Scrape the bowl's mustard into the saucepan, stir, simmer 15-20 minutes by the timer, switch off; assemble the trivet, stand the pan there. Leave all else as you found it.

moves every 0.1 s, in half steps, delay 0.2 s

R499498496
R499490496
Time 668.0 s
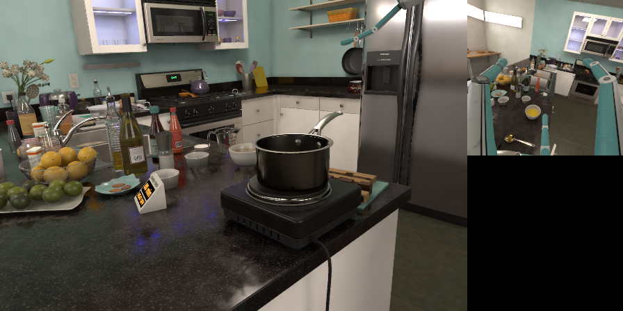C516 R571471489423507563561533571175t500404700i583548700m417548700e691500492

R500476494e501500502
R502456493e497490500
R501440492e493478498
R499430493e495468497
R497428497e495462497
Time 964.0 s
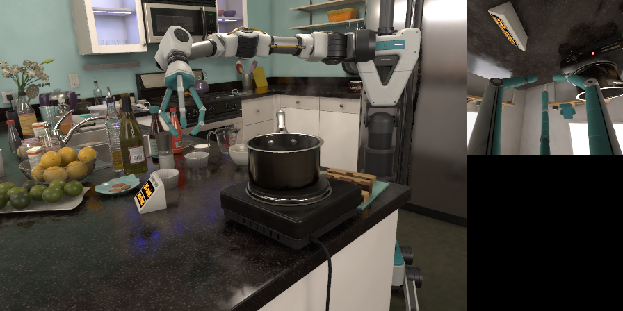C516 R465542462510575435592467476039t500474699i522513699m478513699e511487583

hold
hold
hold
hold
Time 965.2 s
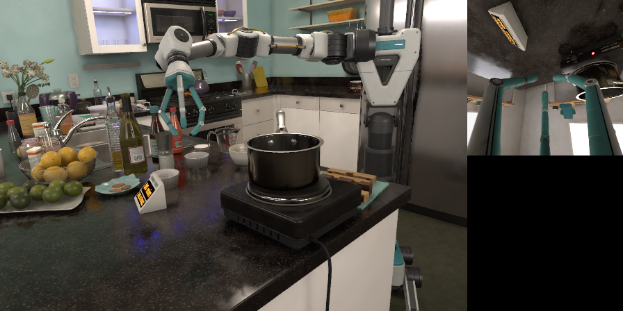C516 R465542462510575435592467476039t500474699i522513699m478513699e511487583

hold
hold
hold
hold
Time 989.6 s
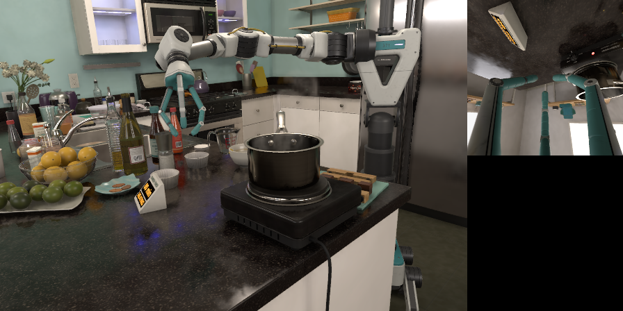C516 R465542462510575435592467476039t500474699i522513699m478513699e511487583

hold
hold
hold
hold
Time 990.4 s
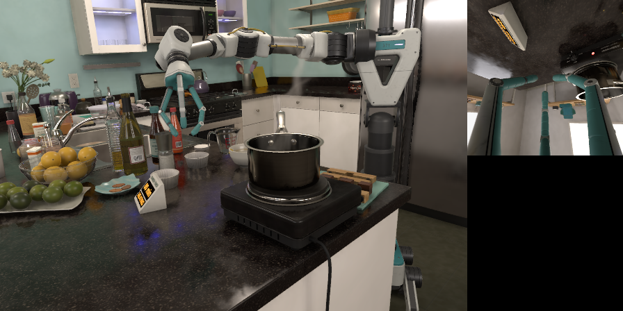C516 R465542462510575435592467476039t500474699i522513699m478513699e511487583

hold
hold
hold
hold
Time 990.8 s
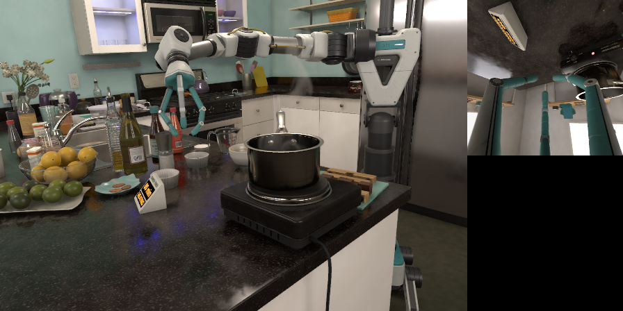C516 R465542462510575435592467476039t500474699i522513699m478513699e511487583

hold
hold
hold
hold
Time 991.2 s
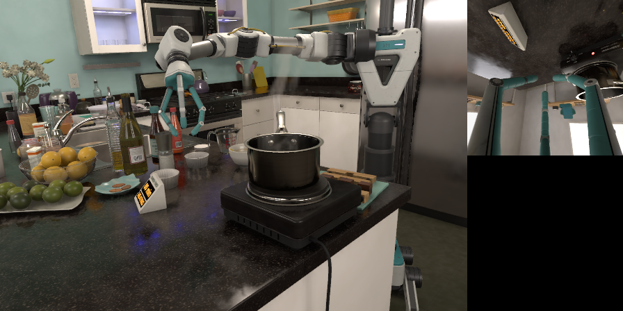C516 R465542462510575435592467476039t500474699i522513699m478513699e511487583

hold
hold
hold
hold
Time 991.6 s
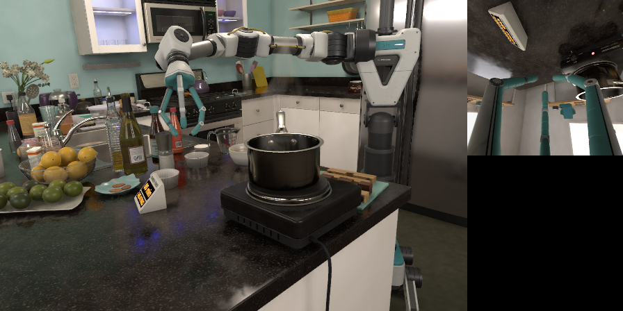C516 R465542462510575435592467476039t500474699i522513699m478513699e511487583

hold
hold
hold
hold
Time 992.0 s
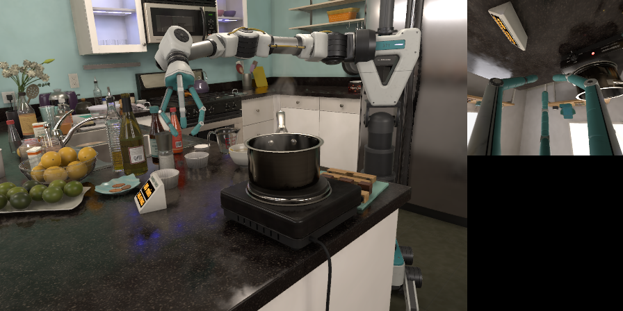C516 R465542462510575435592467476039t500474699i522513699m478513699e511487583

hold
hold
hold
hold
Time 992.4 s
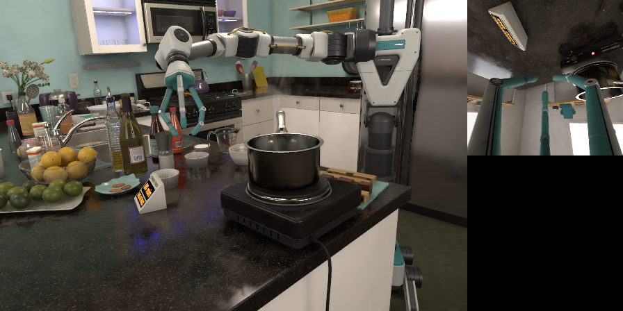C516 R465542462510575435592467476039t500474699i522513699m478513699e511487583

hold
hold
hold
hold
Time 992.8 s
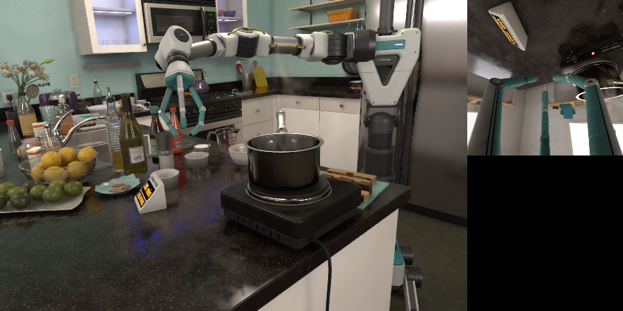C516 R465542462510575435592467476039t500474699i522513699m478513699e511487583

hold
hold
hold
hold
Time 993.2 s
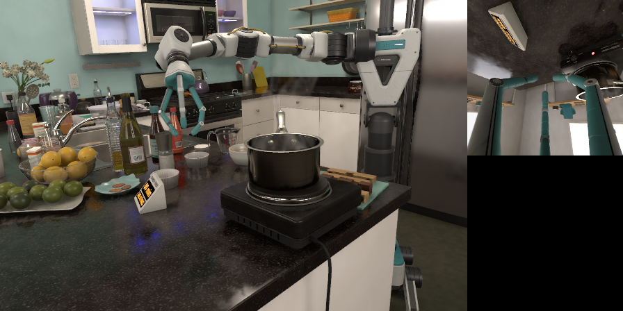C516 R465542462510575435592467476039t500474699i522513699m478513699e511487583

hold
hold
hold
hold
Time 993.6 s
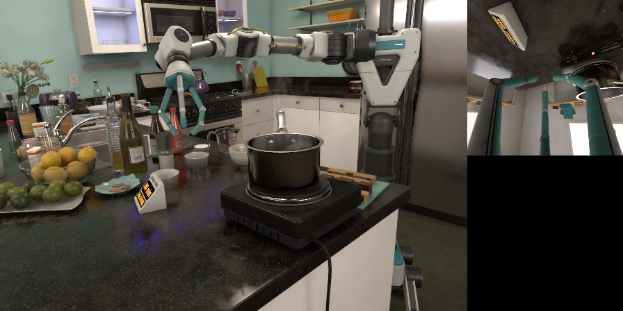C516 R465542462510575435592467476039t500474699i522513699m478513699e511487583

hold
hold
hold
hold
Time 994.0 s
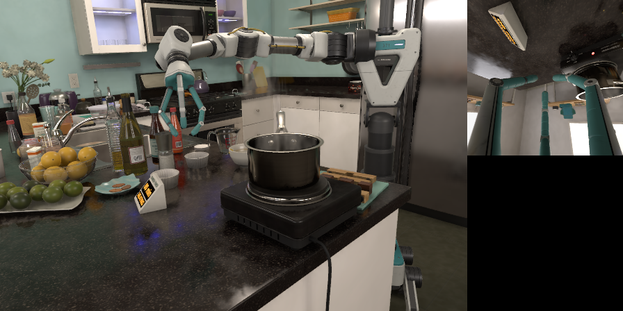C516 R465542462510575435592467476039t500474699i522513699m478513699e511487583

hold
hold
hold
hold
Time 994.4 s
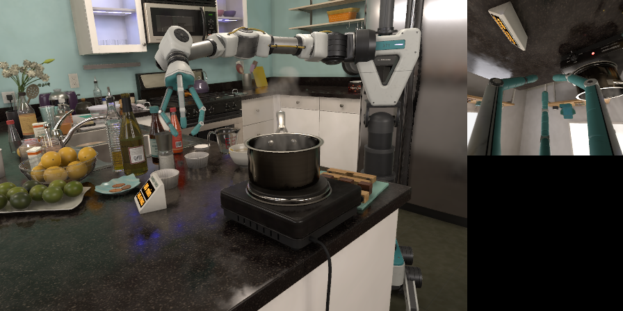C516 R465542462510575435592467476039t500474699i522513699m478513699e511487583

hold
hold
hold
hold
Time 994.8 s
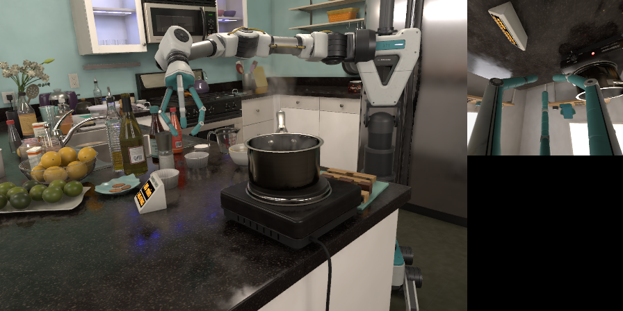C516 R465542462510575435592467476039t500474699i522513699m478513699e511487583

hold
hold
hold
hold
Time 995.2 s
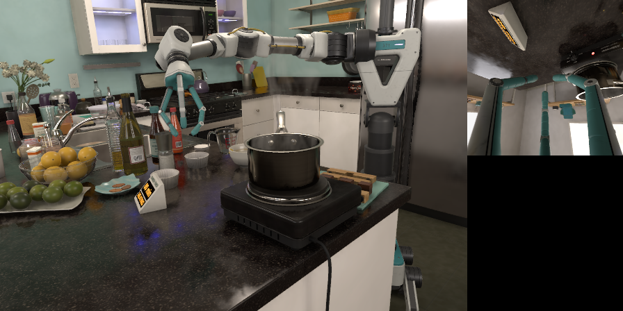C516 R465542462510575435592467476039t500474699i522513699m478513699e511487583

hold
hold
hold
hold
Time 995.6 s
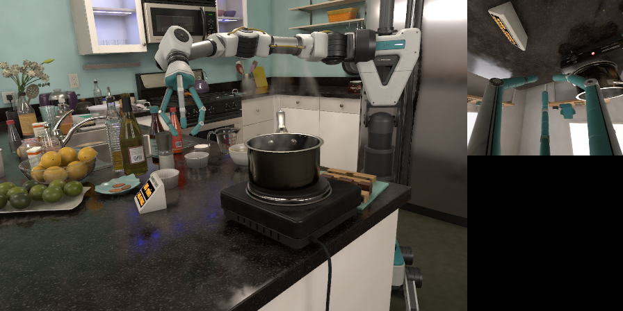C516 R465542462510575435592467476039t500474699i522513699m478513699e511487583

hold
hold
hold
hold
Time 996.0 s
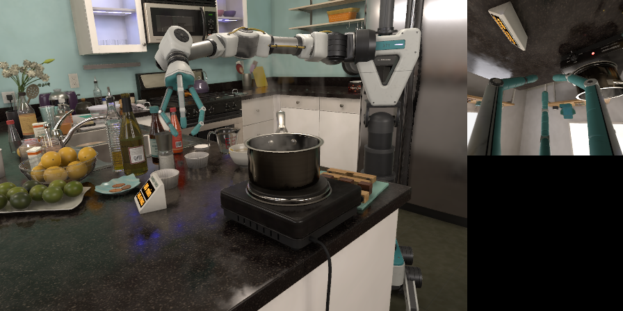C516 R465542462510575435592467476039t500474699i522513699m478513699e511487583

hold
hold
hold
hold
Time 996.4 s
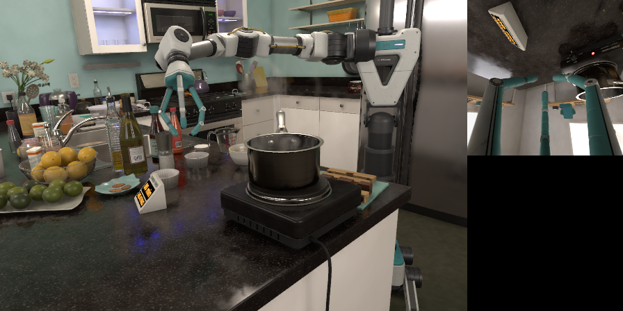C516 R465542462510575435592467476039t500474699i522513699m478513699e511487583

hold
hold
hold
hold
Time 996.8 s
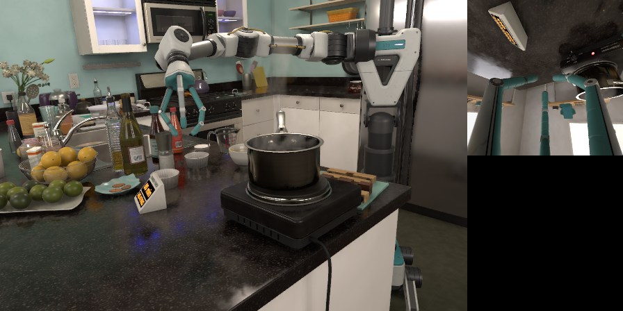C516 R465542462510575435592467476039t500474699i522513699m478513699e511487583

hold
hold
hold
hold
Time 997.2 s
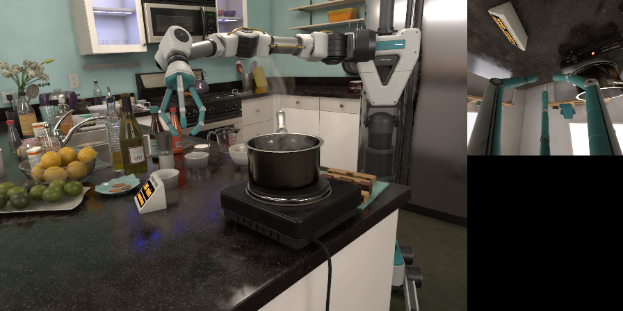C516 R465542462510575435592467476039t500474699i522513699m478513699e511487583

hold
hold
hold
hold
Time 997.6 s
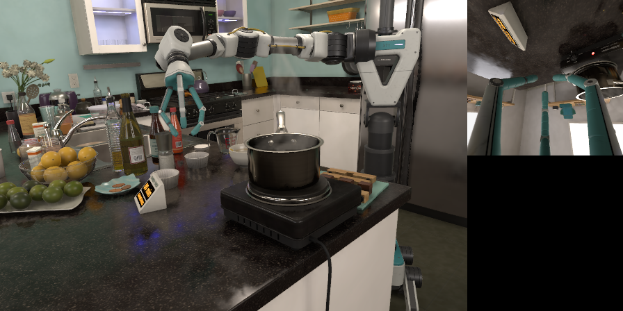C516 R465542462510575435592467476039t500474699i522513699m478513699e511487583

hold
hold
hold
hold
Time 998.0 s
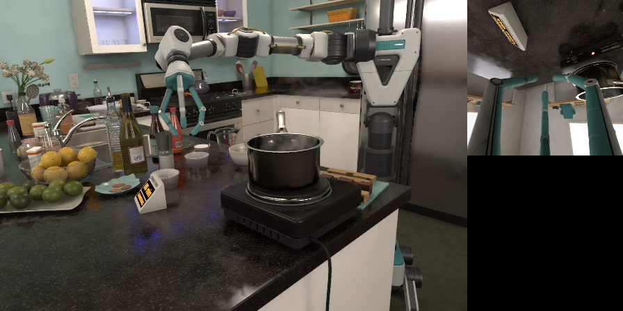C516 R465542462510575435592467476039t500474699i522513699m478513699e511487583

hold
hold
hold
hold
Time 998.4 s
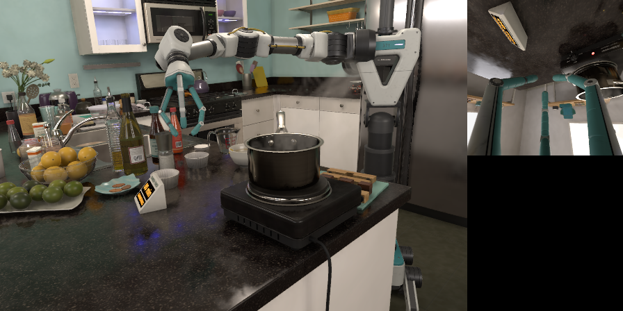C516 R465542462510575435592467476039t500474699i522513699m478513699e511487583

hold
hold
hold
hold
